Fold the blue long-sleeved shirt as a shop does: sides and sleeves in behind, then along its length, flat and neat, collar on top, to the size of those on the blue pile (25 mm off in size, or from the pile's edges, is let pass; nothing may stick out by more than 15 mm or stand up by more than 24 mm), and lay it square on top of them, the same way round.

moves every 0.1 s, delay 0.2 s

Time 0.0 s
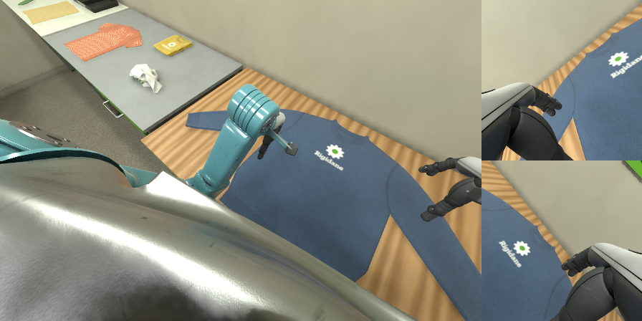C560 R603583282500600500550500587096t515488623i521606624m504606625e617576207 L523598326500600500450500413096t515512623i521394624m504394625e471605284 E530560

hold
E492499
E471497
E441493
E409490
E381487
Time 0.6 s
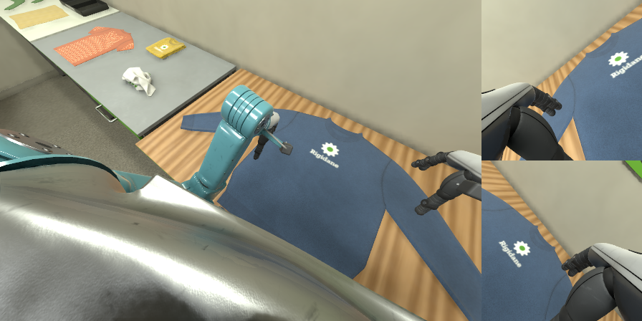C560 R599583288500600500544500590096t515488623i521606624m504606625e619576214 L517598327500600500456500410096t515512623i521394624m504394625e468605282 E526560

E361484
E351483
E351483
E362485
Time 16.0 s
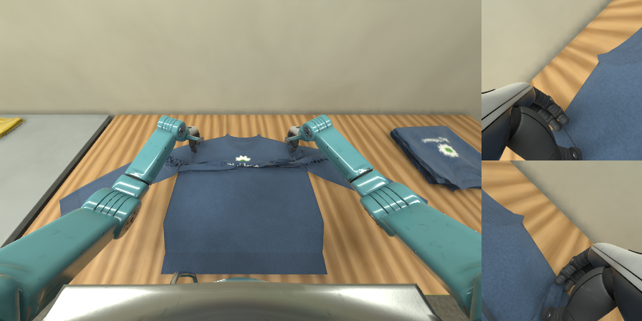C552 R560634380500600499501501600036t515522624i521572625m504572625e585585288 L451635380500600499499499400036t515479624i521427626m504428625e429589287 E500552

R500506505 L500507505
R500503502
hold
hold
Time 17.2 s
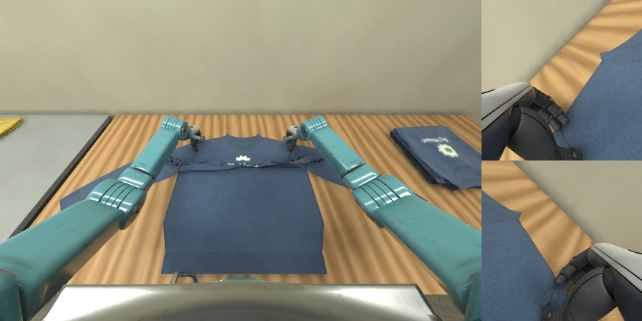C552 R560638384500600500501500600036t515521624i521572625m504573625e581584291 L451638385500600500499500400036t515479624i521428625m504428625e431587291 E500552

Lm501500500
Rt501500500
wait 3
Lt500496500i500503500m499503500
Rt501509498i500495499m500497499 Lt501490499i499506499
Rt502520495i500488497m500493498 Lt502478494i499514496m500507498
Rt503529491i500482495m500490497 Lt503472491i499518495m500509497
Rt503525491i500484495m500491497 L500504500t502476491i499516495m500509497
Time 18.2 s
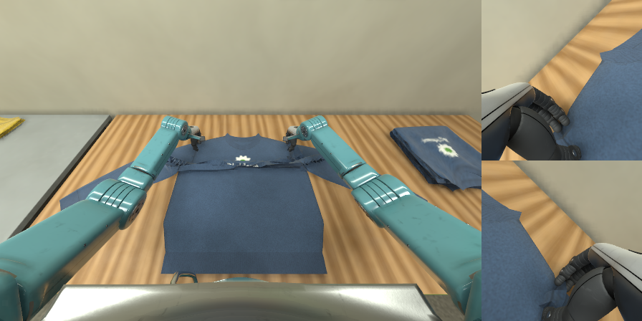C552 R559638384500600500501500600030t515525623i521569625m504571625e581583291 L451638385500600500499500400027t515474624i521432625m504430625e431587291 E500552

R500502500t501515494m500492498 Lt501488496i500509498m500506499
Rt501509498i499492499m500495500 L500502499t500494498i500506498
R500502500t500504499i499494499m500497500 L500503499t500498500i500504499m500501501
R500503500t500501501i500496500m500498501 Lt499502502i500502501m500499502
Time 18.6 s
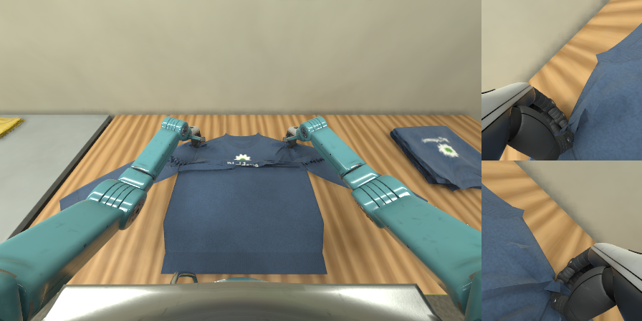C552 R560638384500600500501500600002t517544619i521559622m504561622e581584291 L451638385500600500499500400001t517457620i521442623m504440622e432587290 E500552

Rt499498502i500498501m500499501 L500504500t499505502i500500501
R500504500t499496502i500500501 Lt499505502i500500501
Rt499496502 Lt499504502m500499501
Lt499503502i500498501
Rt499495502i500503501m500501501 Lt499505501i501497501m500498501
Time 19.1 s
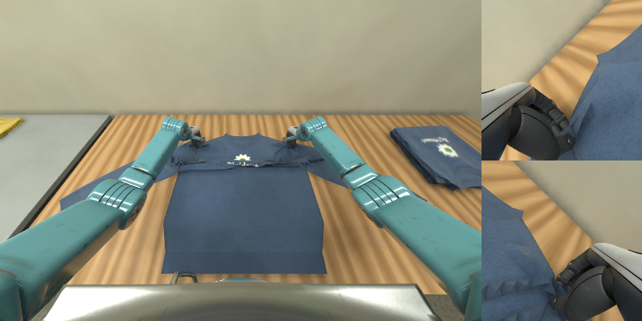C552 R559638385500600501501499600003t516540622i521557624m504560624e581584291 L451638385500600501499501400004t516461622i520443623m504441623e432587291 E500552

Rt499494502i500504501 Lt499505502i501496502
R501504499t500499501i500500501m500499500 Lt500499500i500500501m500500501
Rt500504499i500497499m500497499 L500505499t500492498i500504499m500502500
Rt500505499i500495499 Lt501490497i500506498m500503499
Rt501511496i500492497m500495498 L499504499t501485494i499509496m500505498
Rt502519492i499487495m500492497 Lt502479490i499514494m500507497
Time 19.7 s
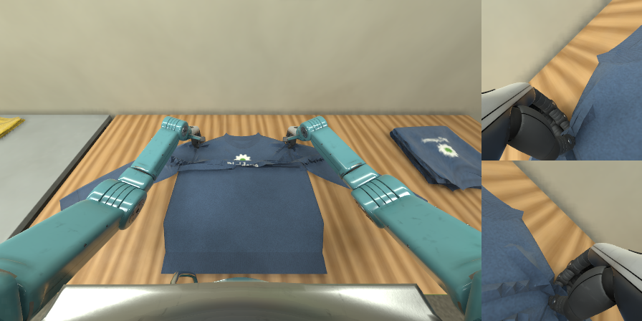C552 R559638385500600500501500600003t516540622i521557624m504560625e581584291 L451638385500600501499501400002t516460622i521443624m504441624e432587291 E500552

Rt503523489i499484493m501491496 L500504499t503477489i499516493m500507497
Rt503524488 Lt503477489
Ri500483492m501492496 Lt503476489i499517493m501506498
Rm500491496
R500504500 Lt503476488i499518492m501507497
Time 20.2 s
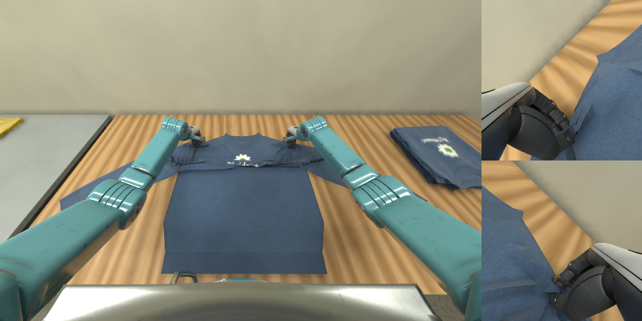C552 R559638384500600500501500600001t516542622i520557624m505558624e581584291 L451638385501600500499500400000t516458622i521443624m504444623e432587291 E500552

Rt502524488 L499505499t503475488i499519492
Ri496483493 Lm500507497
hold
hold
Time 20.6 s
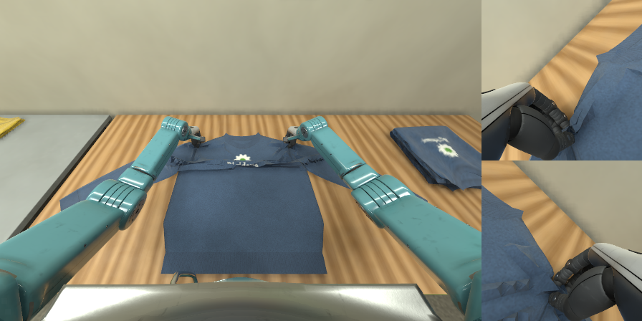C552 R560638385500600500501500600000t517542622i524556624m504558624e581584291 L451638385500600500499500400000t516458622i521443624m505445623e431587290 E500552

Rt504525488i500482492m501491496 Lm500508497
hold
Ri501481492 Lt502474487
R501501499 L500502499i498519491
R501497499 L501498499
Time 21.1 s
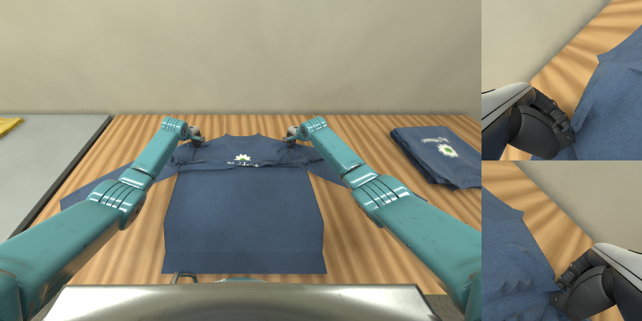C552 R559638385500600500501500600000t514542622i519557624m504557624e581584291 L451638385501600501499501400000t517458623i522443625m504445624e431587290 E500552

R501490498500500500500 L501491498500500501500i495518492
R500483498502500500500t504526487 L500484498502500501500i491514494m500508496
R500478496m500491496 L500478497502499500500
R500474496502500500500 L500474496502499500500i495517493
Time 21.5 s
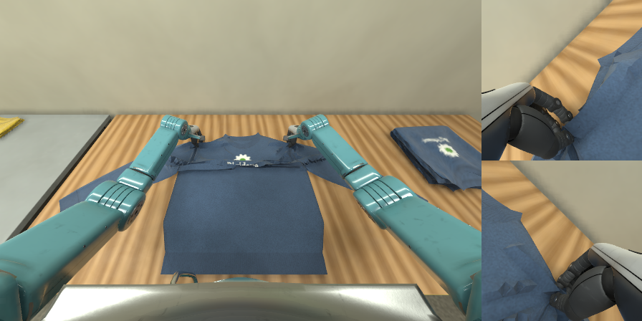C552 R559635383500600501501499600000t515542622i519557625m504557624e582584290 L451635384500600500499500400000t516456622i527447624m504445624e431587290 E500552

R500472495503500500500 L501472495503500500500t506476488i500519491
R500472494504500500500 L500472494504500500500t508475488i502520491
R499472492504500500500m501491496 L500472493504500500500m502510495
R500472492504500500500 L500473492504500500500
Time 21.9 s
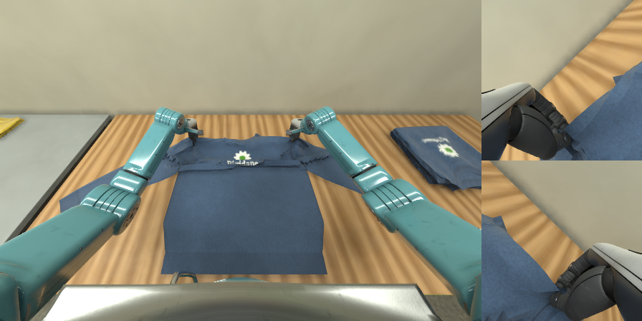C552 R559624382500600505501495600000t514542622i519557625m504557624e586584288 L451624382500600505500505400000t512456622i520445625m503444625e428588288 E500552

R500472491505500500500 L500473491504500500500m501511495
R500472491505500500500 L501472490505500500500
R499473490505500500500 L501472490505500500500
R499473489505500500500 L500473489505500500500t507474487
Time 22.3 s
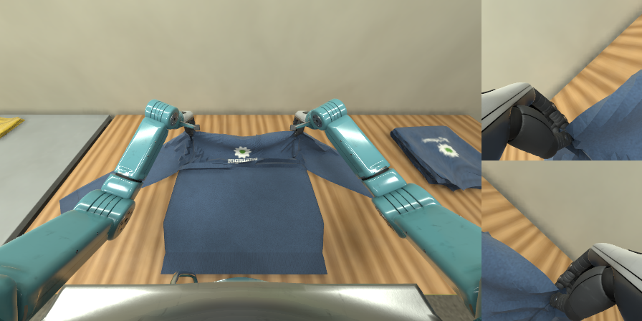C552 R559612378500599512501488599000t514542622i519557625m504557624e591584286 L451612379500599512500512401000t512456622i520445625m504444625e425590285 E500552

R500473488505500500500i501480491 L500473489505500500500
R500473488504500500500 L500473488505500500500
R500474488504500500500e511495497 L500474487504500500500
R500474488505500500500 L500475487504500500500
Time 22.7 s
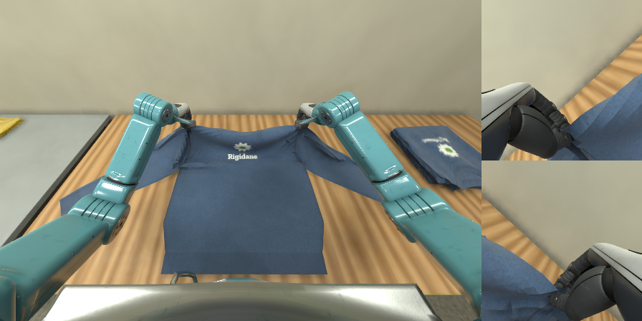C552 R559600374500598520501480598000t515542622i520557625m504557624e595584283 L451601375500598520500520402000t512456622i520445625m504444625e422591283 E500552

R499474487506500500500 L501475487505500500500
R500475486506500500500 L500475486507500500500
R500476485506500500500 L500475485507500500500
R500476484507500500500 L500476485507500500500
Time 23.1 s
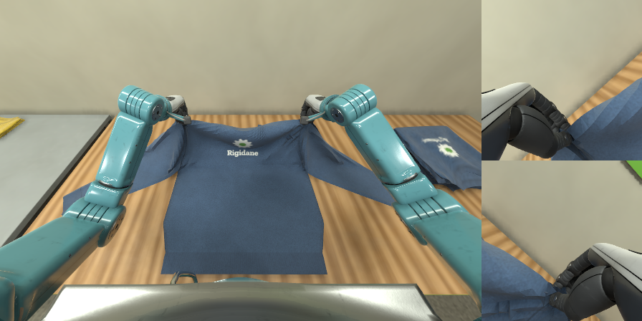C552 R559589369500596528501472596000t515542622i520557625m504557625e599583281 L451590369500596527500527404000t512456622i520445625m504444625e420591282 E500552

R500476483507500500500 L500476484507500500500
R500477483507500499500 L500476483507500500500
R500477482507500499500 L500477482507500500500e492499497
R499477482507500500500 L500478482507500500500
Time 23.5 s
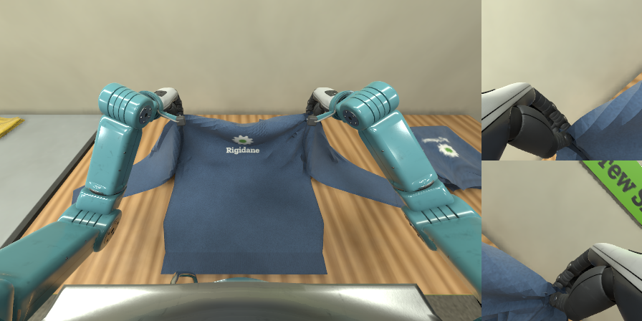C552 R559579362500593537501463593000t515542622i520557625m504557625e603582279 L451579363500593537500537407000t512456622i520445625m504444625e418592280 E500552

R500480483506500500500 L500480483506500501500
R500484486505500500500 L500483486505500500500
R500488489504500500500 L500488490503500500500
R500491492m500490495 L500492492502500500500
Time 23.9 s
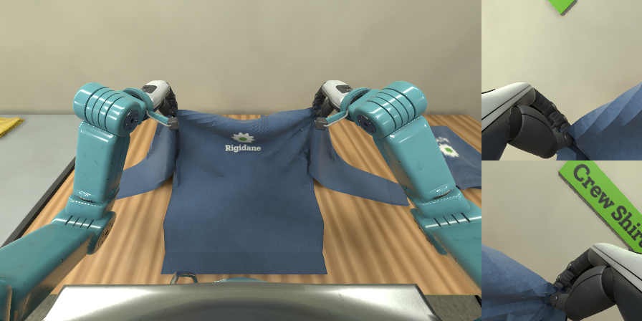C552 R559570355501589546501454589000t515542622i520557625m504557625e606582277 L451570356500589546500546411000t512456622i520445625m504444625e415592279 E500552

R500495496501500500500 L500495495
hold
hold
hold
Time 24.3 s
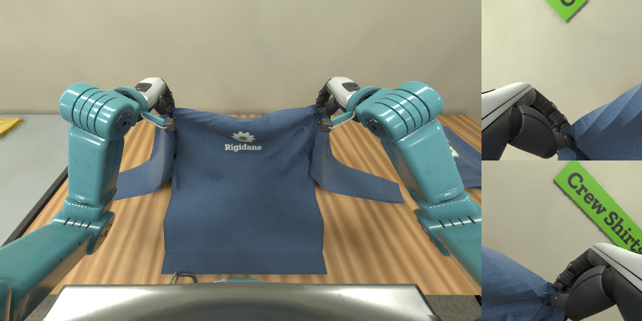C552 R559566353501587549501451587000t515542622i520557625m503557624e607581276 L451567353500587549500549413000t512456622i520445625m504444625e415592278 E500552

hold
hold
hold
hold
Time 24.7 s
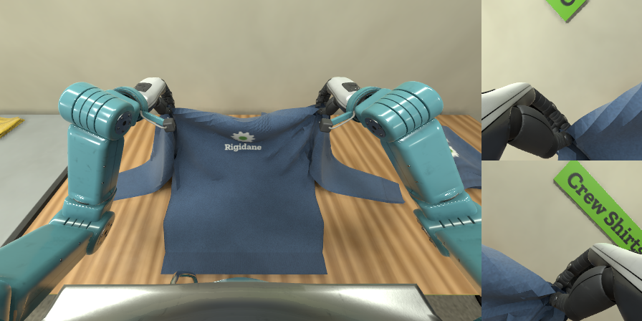C552 R559566353501587549501451587000t515542622i520557625m503556624e607581276 L451567353500587549500549413000t512456622i520445625m504444625e415592278 E500552

hold
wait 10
B499500500
B494500500
L500499500 B484500500
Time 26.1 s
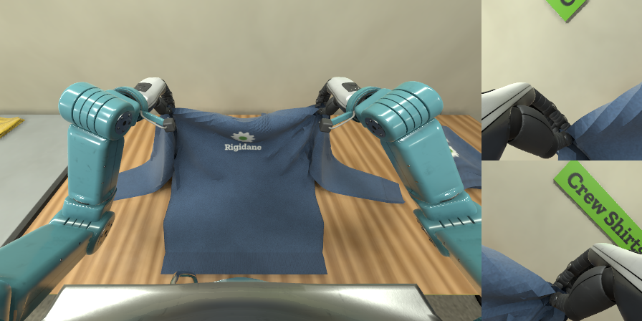C552 R559566353501587549501451587000t515542622i520557625m503556624e607581276 L451567353500587549500549413000t512456622i520445625m504444625e415592278 E500552

L500498498501500500500 B474500500
L500498497 B465500500
R500499498 B457500500
B449500500
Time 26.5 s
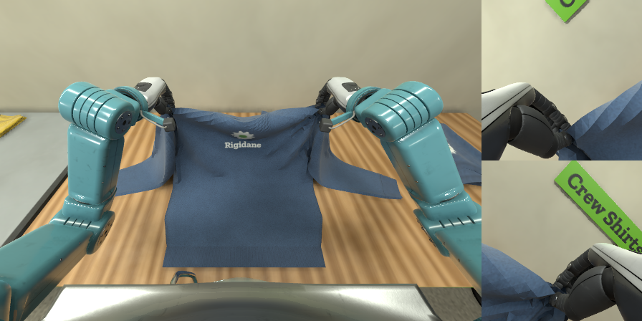C552 R559567353501587549501451587000t515542622i520557625m503556624e607581275 L451567353500587549500549413000t512456622i520445625m504444625e415592278 E500552

B443500501
B439500501
B436500500
B433500500
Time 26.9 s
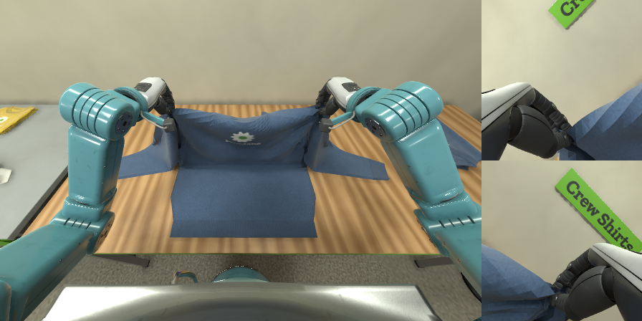C552 R559567353501587549501451587000t515542622i520557625m503556624e607581276 L451567353500587549500549413000t512456622i520445625m504444625e415592278 E500552

B432500500
B434500500
B436500500
B440500501
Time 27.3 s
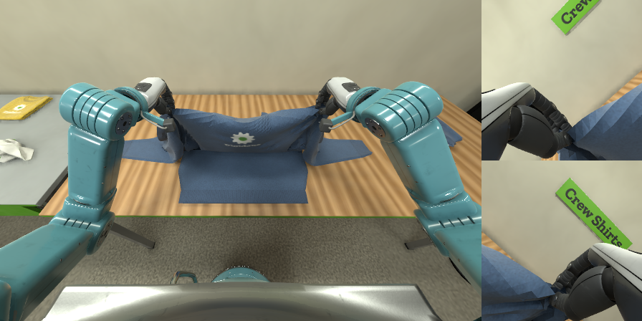C552 R559566353501587549501451587000t515542622i520557625m503556624e607581276 L451567353500587549500549413000t512456622i520445625m504444625e415592278 E500552

B445500501
B451500500
B458500500
B467500500
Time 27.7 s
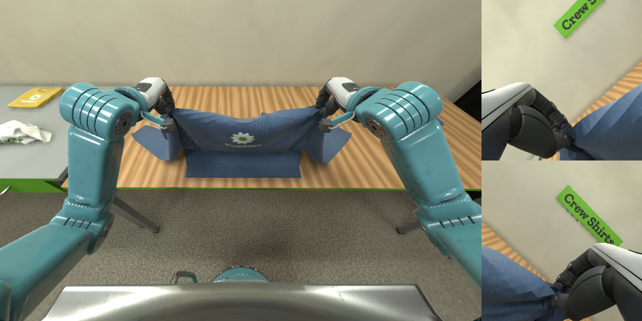C552 R559566353501587549501451587000t515542622i520557625m503556624e607582276 L451567353500587549500549413000t512456622i520445625m504444625e415592279 E500552

B476500500
B486500500
hold
hold
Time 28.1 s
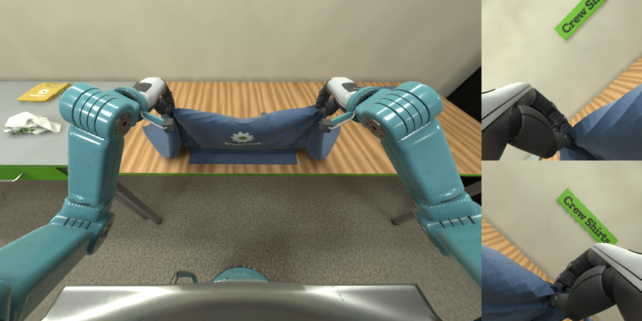C552 R559566353501587549501451587000t515542622i520557625m503556624e607582276 L451567353500587549500549413000t512456622i520445625m504444625e415592279 E500552

hold
hold
hold
hold
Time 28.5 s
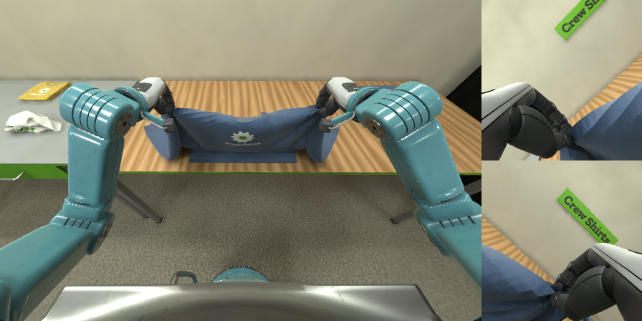C552 R559567353501587549501451587000t515542622i520557625m503556624e607581275 L451567353500587549500549413000t512456622i520445625m504444625e415592278 E500552

hold
hold
hold
hold
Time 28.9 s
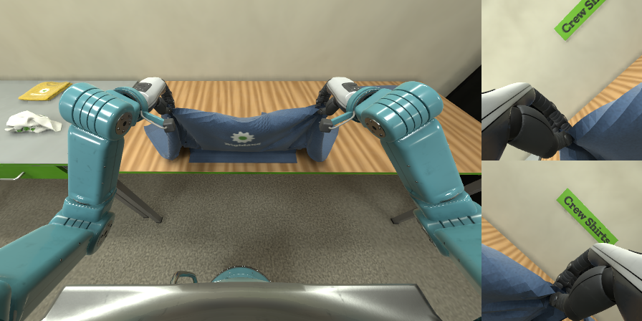C552 R559567353501587549501451587000t515542622i520557625m503556624e607581276 L451567353500587549500549413000t512456622i520445625m504444625e415592278 E500552

hold
hold
hold
hold
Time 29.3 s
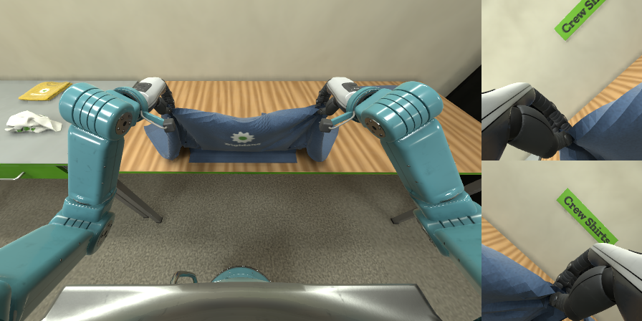C552 R559566353501587549501451587000t515542622i520557625m503556624e607581276 L451567353500587549500549413000t512456622i520445625m504444625e415592278 E500552

hold
hold
hold
hold
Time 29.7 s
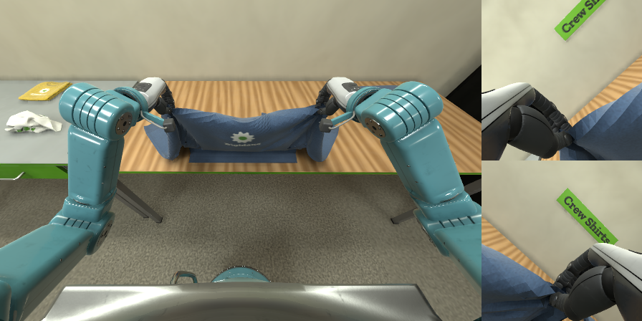C552 R559566353501587549501451587000t515542622i520557625m503556624e607581276 L451567353500587549500549413000t512456622i520445625m504444625e415592278 E500552

hold
hold
hold
hold
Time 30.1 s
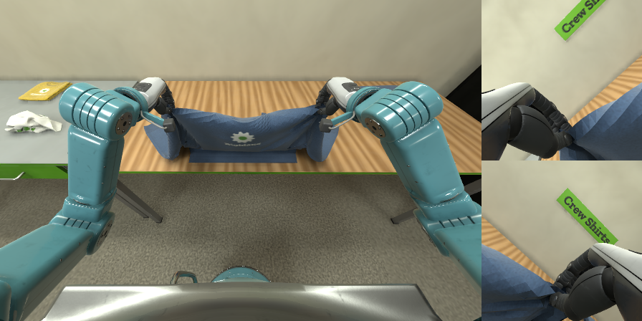C552 R559566353501587549501451587000t515542622i520557625m503556624e607581276 L451567353500587549500549413000t512456622i520445625m504444625e415592278 E500552

hold
R500498500 L500498500
R500493499e494499499 L500493499e505496499
R500484499e488495497 L500484499e509489496
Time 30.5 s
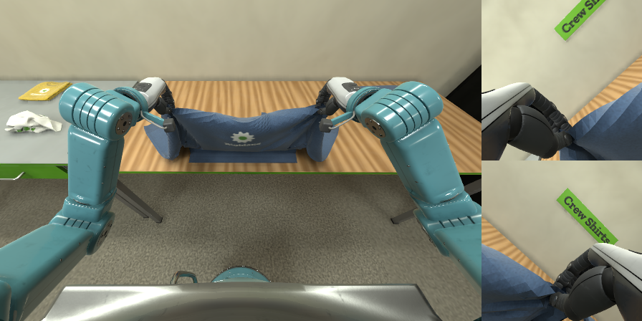C552 R559566353501587549501451587000t515542622i520557625m503556624e607581276 L451567353500587549500549413000t512456622i520445625m504444625e415592278 E500552

R500476499e486488497 L500476499e511482496
R500472499e487484499 L500472499e511478498
R500474500e488483499 L500474500e509478498
R500476501e489484498 L500476501e508479497
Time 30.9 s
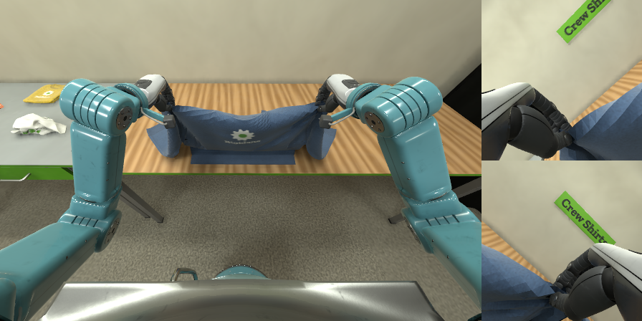C552 R559565355500587549501451587000t515542622i520557625m503556624e601585278 L451565355500587549500549413000t512456622i520445625m504444625e419593280 E500552

R500480500e489486496 L500480500e508482494
R500487500e490490493 L500488500e507487491
R500496500e492498494 Le505495493
hold
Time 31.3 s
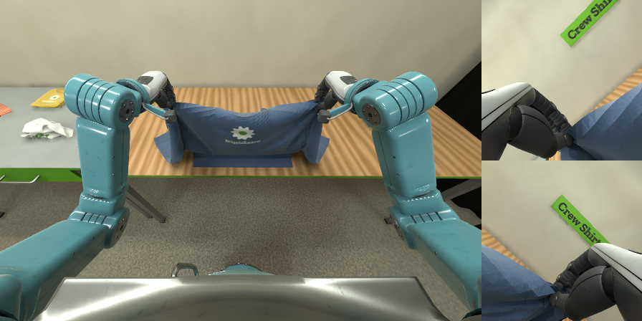C552 R559565357500587549501451587000t515542622i520557625m503556624e598588280 L451566358500587549500549413000t512456622i520445625m504444625e422595282 E500552

R500501501
hold
hold
hold
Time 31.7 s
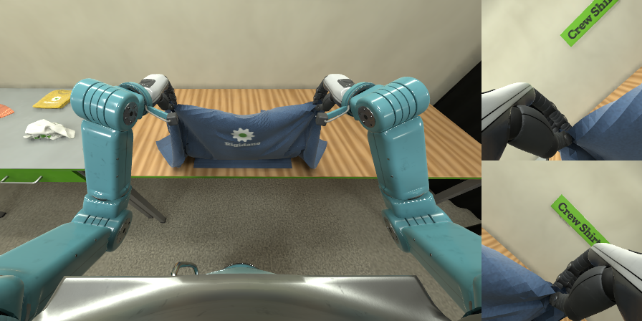C552 R559567358501587549501451587000t515542622i520557625m503556624e596589278 L451567358500587549500549413000t512456622i520445625m504444625e423595280 E500552

hold
hold
hold
R500496498501500500500 L500496499501500500500
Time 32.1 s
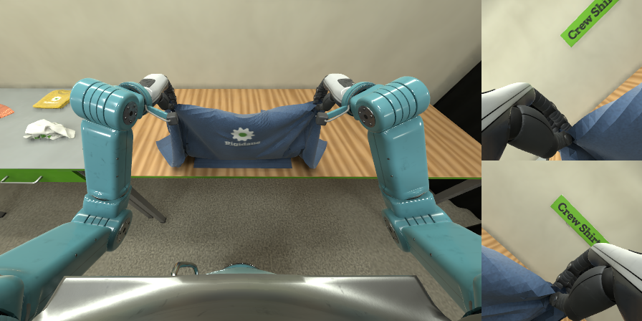C552 R559567358501587549501451587000t515542622i520557625m503556624e596589278 L451567358500587549500549413000t512456622i520445625m504444625e423595280 E500552

R500492497502500500500 L500492498502500500500
R500486496504500500500 L499487496504500500500
R500482495505500500500 L499483495505500500500
R500478493506500500500 L499478494506500500500
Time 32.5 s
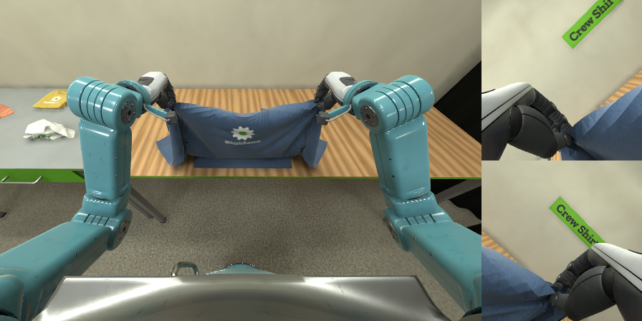C552 R559565357501586551501449586000t515542622i520557625m503556624e596589279 L451565358500586551500551414000t512456622i520445625m504444625e423595281 E500552

R500475492507500500500 L499474493507500500500
R499473492508500500500 L499472492508500500500
R499472493508500500500 L499472492508501500500
R499472493508500500500 L499472493508501500500
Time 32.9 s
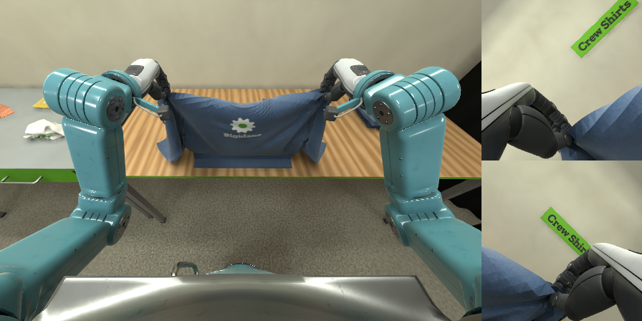C552 R559555355500581559501441581000t515542622i520557625m503556624e596587280 L451555356500581559500559419000t512456622i520445625m504444625e423593282 E500552

R500472493508500500500 L500472494508500500500
R500472494508500500500 L500471495508500500500
R500472495508500500500 L500472496508500500500
R500472497508500500500 L499472496508500500500
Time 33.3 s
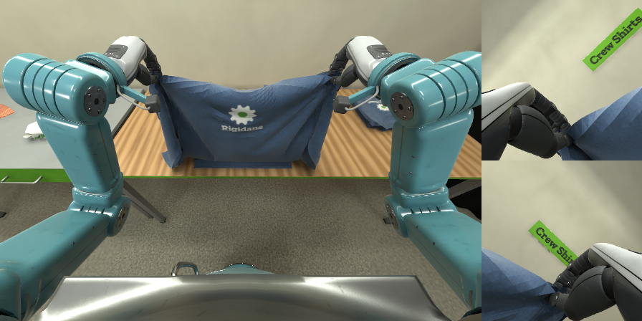C552 R558543352500573568501432573000t515542622i520557625m503556624e596584284 L451543353500574568500568426000t512456622i520445625m504444625e422590286 E500552

R500472497507500500500 L500472497508500500500
R500472497507500500500 L500472498507500500500
R500472498507500500500 L500472498507500500500
R500472498507500500500 L500472498507500500500
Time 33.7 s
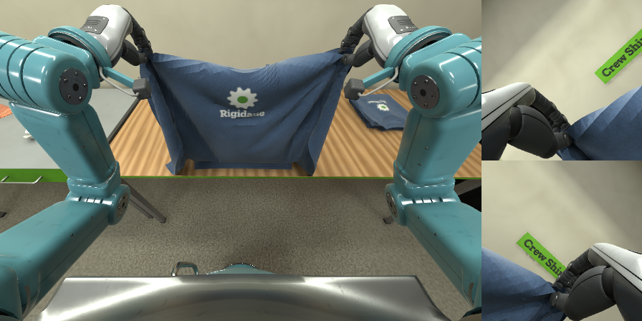C552 R558531351500566575501425566000t515543622i520557625m503556624e595580288 L451531352500565576500576435000t512456622i520445625m504444625e423585291 E500552

R500472498507500500500 L500471498507500500500
R500472498507500500500 L500471498506500500500
R500471498507500500500 L500472498506500500500
R500471498507500500500 L500472498507500500500
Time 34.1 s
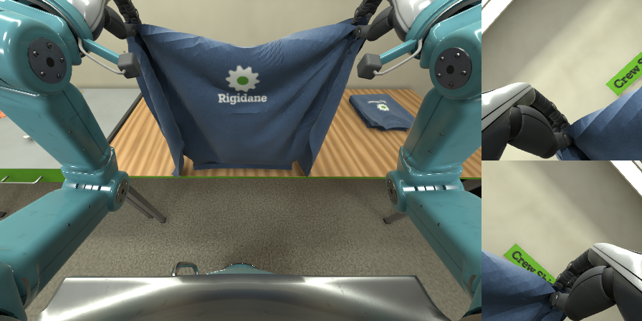C552 R558519351500558582501418558000t515543622i520557625m503556624e594574292 L451519352500558581500581442000t512456622i520445625m504444625e424579296 E500552

R500472499506500500500 L500472498507500500500
R501472499506500500500 L500472498507500500500
R501472499507500500500 L500471499507500500500
R500472498507500500500 L499471499507500500500
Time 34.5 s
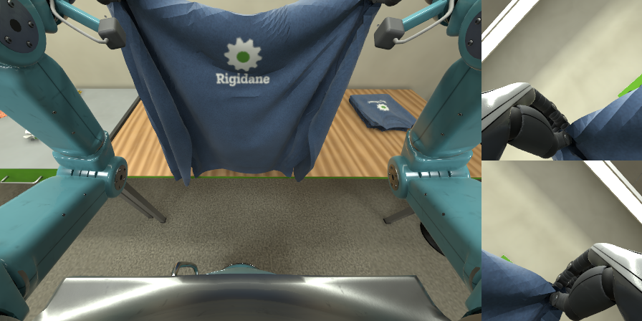C552 R558505350500549587501413549000t515543622i520557625m503556624e593566298 L451505351500549587499587451000t512456622i520445625m504444625e425570301 E500552

R500473498507500500500e501483506 L499473499507500500500
R500476499506500500500e501485505 L500476499506500500500
R500480500505500500500 L500480499505500500500
R500485500504500500500 L500485499504500500500
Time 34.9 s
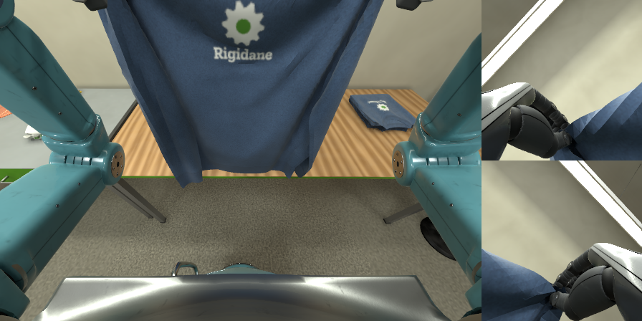C552 R558495350500542591501409542000t515543622i520557625m503557624e593561300 L450495351500542591499591458000t512456622i520445625m504444625e425565304 E500552

R500489499 L500490500
L500495500
R500498500501500500500 L500498500501500500500
hold
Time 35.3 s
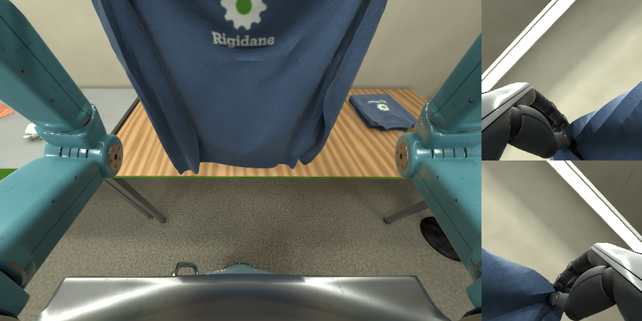C552 R558489350500538593501407538000t515543622i520557625m503557624e592557302 L451489351500538593500593462000t512456622i520445625m504444625e426561305 E500552

hold
hold
hold
hold
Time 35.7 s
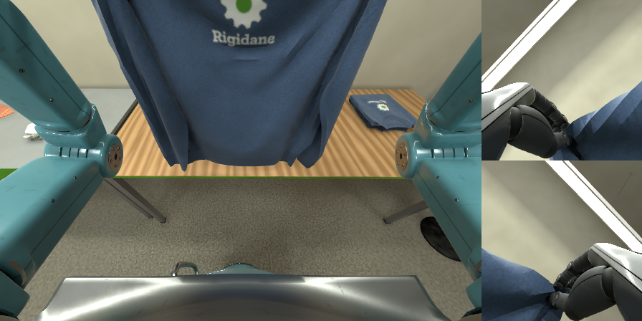C552 R558488350500537593501407537000t515543622i520557625m503557624e592557302 L451489351500537593500593463000t512456622i520445625m504444625e426561305 E500552

hold
hold
hold
hold
